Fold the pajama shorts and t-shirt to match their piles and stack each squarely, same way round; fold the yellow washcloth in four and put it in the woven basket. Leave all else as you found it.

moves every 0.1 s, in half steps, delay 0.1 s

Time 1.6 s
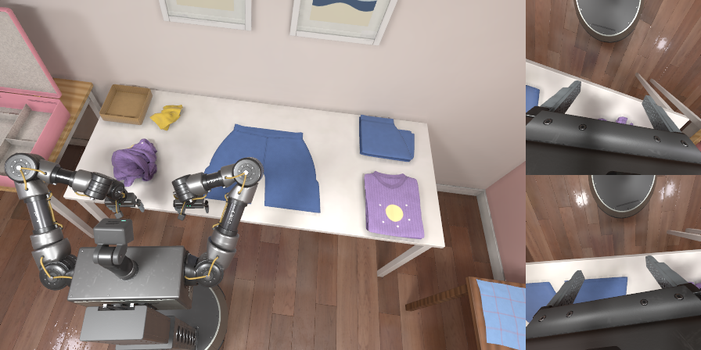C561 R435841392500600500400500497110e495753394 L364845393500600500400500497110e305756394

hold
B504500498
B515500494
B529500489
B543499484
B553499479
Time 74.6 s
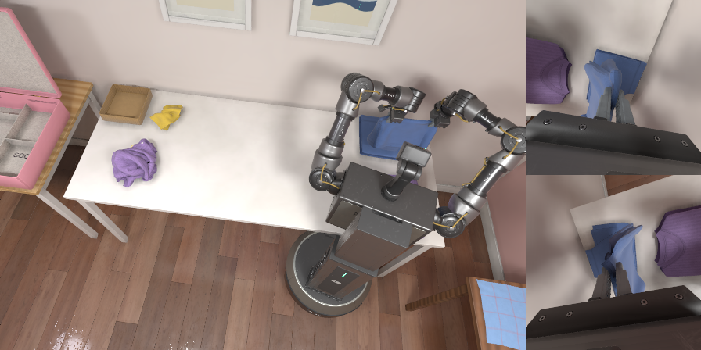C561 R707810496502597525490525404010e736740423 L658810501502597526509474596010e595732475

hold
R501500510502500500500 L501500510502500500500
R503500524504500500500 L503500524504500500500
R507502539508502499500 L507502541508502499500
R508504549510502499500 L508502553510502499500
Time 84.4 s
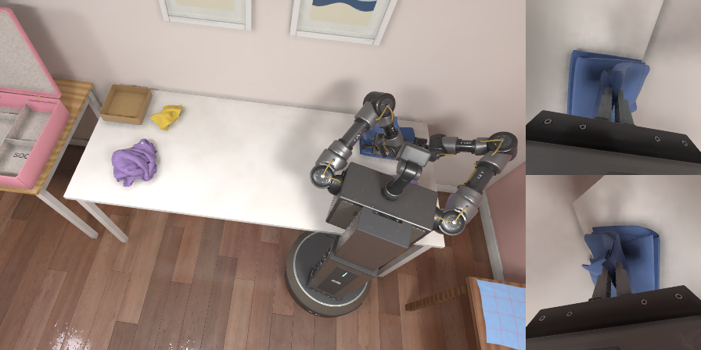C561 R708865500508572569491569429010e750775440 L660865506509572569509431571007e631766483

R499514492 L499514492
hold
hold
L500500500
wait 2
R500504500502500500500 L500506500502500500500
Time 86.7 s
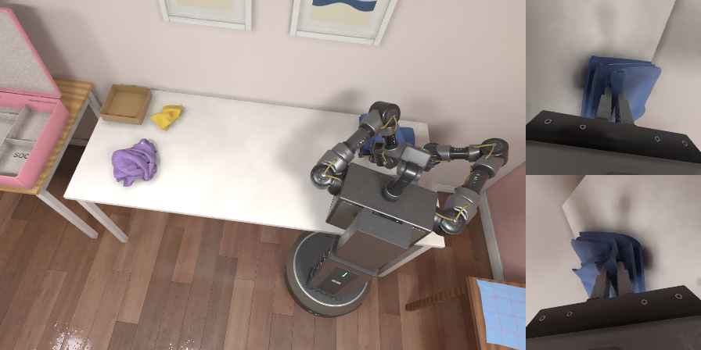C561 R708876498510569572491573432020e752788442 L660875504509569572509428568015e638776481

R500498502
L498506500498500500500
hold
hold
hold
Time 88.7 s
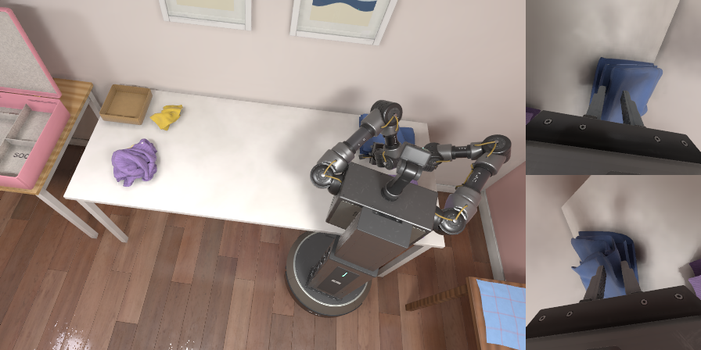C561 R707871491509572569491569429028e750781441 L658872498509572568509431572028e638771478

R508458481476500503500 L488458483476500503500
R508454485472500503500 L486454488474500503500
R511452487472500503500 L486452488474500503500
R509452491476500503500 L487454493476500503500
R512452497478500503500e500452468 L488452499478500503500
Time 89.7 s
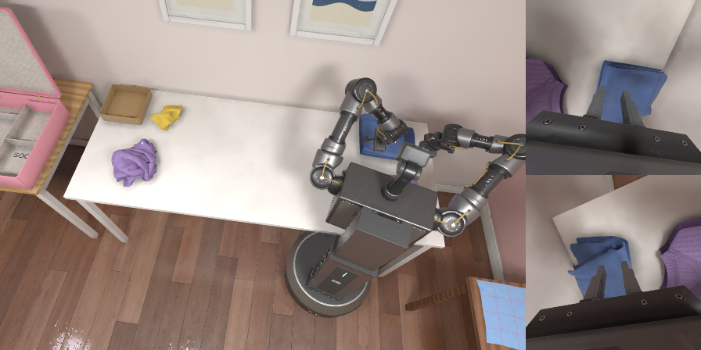C561 R712849487505592539488539409028e753758427 L653850494505592538512461591028e605751490

R511454507482500502500 L489454509482500502500e452478500
R509462507486500502500 L491460507486500502500
R507470505490500501500 L495470507490500501500
L498486502494500501500
hold
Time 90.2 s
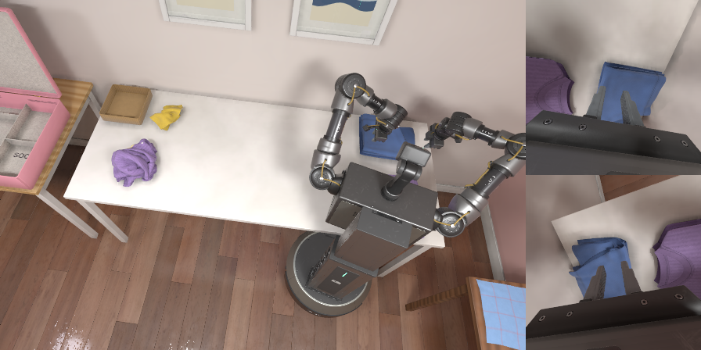C561 R715838488504597526488526404028e750753425 L650839496503597525513474596028e593746490

R500500500 L500500500
hold
hold
hold
B499500500
B492500500
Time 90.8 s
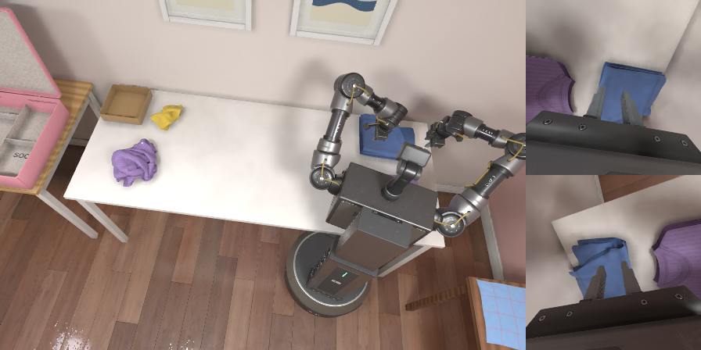C561 R715838488504597526488526404028e750753425 L650839496503597525513475596028e593746490

B480500500
B465500500
B452500501
B444500501
B439500501
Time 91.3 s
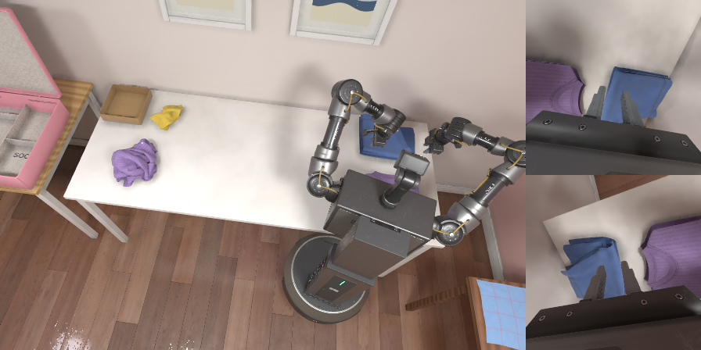C561 R710838477503597525488526404028e745753412 L646839485503597524513475596028e588746478

B439500501
B443500501
B450500501
B462500500
B476500500
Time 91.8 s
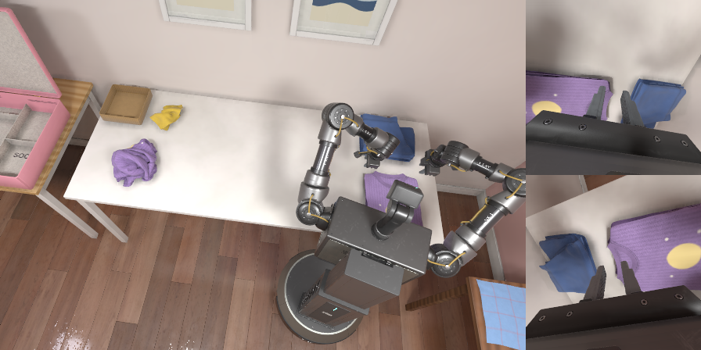C561 R697837446504596526488526404028e732753381 L633838453503597525512475596028e575746447

R503504508498500500500 B490500500
B498500503
R503504506 B501500508
B501500515
B500500521
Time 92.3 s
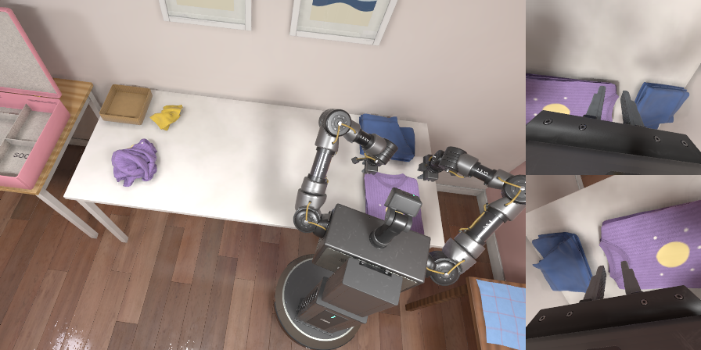C561 R695838444503597525489526404028e731753380 L631839451503597525511475596028e573746444

R496498498 L496498498 B500500527
B500500533
B500500538
B500500543
B500500548
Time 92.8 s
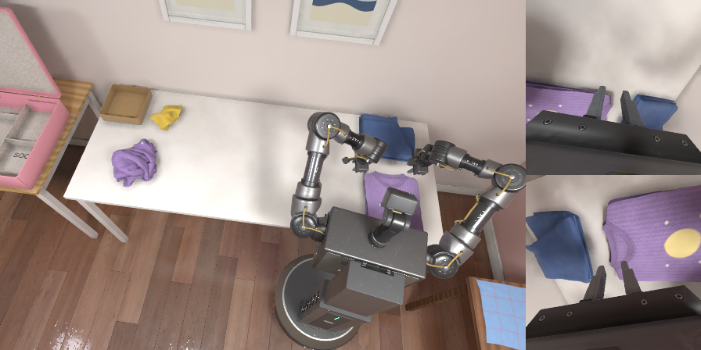C561 R683838452500597526499526403028e725753393 L618839452500597525501475597028e561746440

R498498500 B500500553
B500500558
L498500500 B500500562
B500500567
B500500571
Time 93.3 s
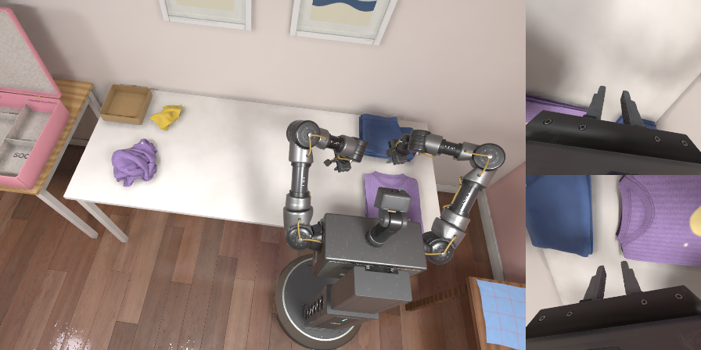C561 R654838466495597525521526406028e706753420 L591839452495597524480475595028e536746425

R498500498 B500500574
L498500498500498500500 B500500576
B500500580
B500500581
B500500583
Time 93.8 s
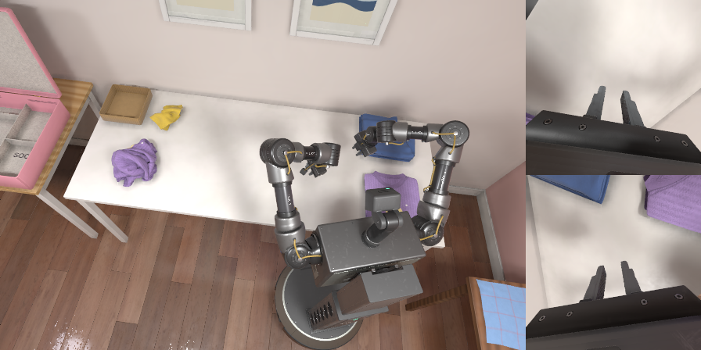C561 R619838474489597523544526414028e684753441 L561839444489597522456475586028e517746407

B500500586
B500500587
B500500588
B500500589
B500500590
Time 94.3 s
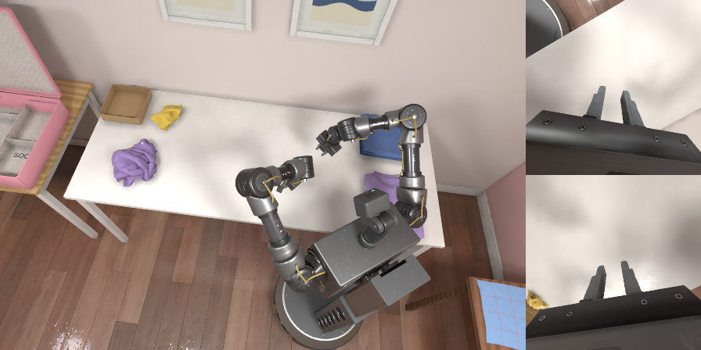C561 R571838469482597518571526434028e638753461 L526839422482597517429475566028e496746368

R500498498 B500500588
B500500586
B500500585
B500500584
B500500584
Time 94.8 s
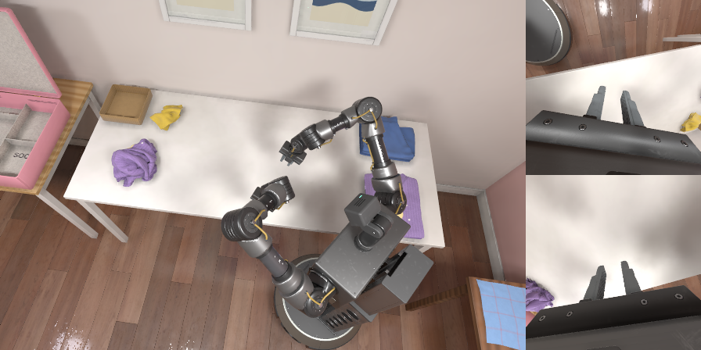C561 R533838453477597512586526457028e605753465 L504839395478597511413475543028e491746339

B500500581
B500500577
B500500573
B500500571
B500500566
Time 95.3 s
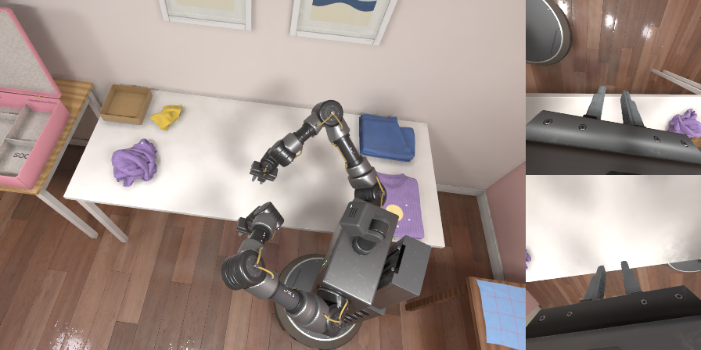C561 R499838423475597504596526486028e560753456 L490839359475597503404475513028e496746299

B500500563
B500500558
B500500555
B500500550
R500500502 B500500544
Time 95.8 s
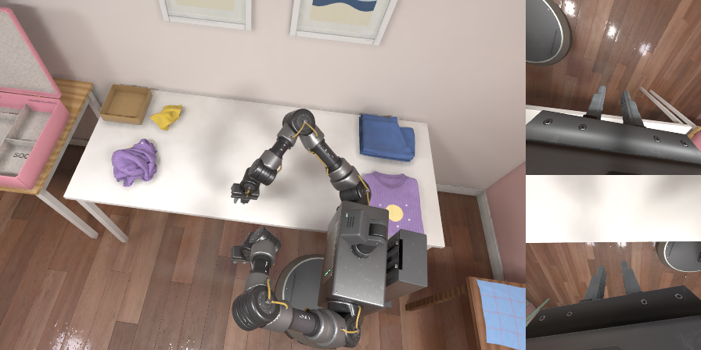C561 R483838400474597499597526506028e539753446 L487839335475597498403475494028e503746280

L500500502 B500500538
B500500533
R502500502 B500500527
B500500522
L500498502500502500500 B500500516
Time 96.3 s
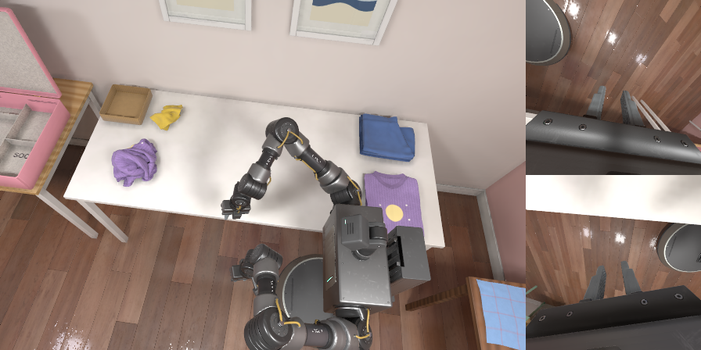C561 R475838383475597495595526519028e524753436 L488839319475597495405475481028e512746267

R500498502 B500500510
hold
L500500502 B503500500
B508500499
B514500500
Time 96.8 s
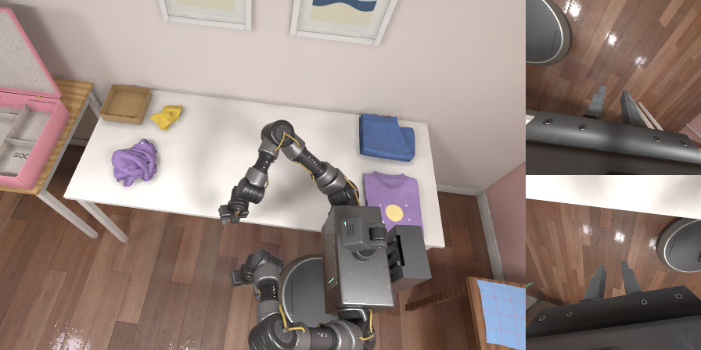C561 R473838379475597495594526522028e520753433 L488838315475597494406475479028e512746264

B520500500
B526500500
B533500500
B538500500
B543500500
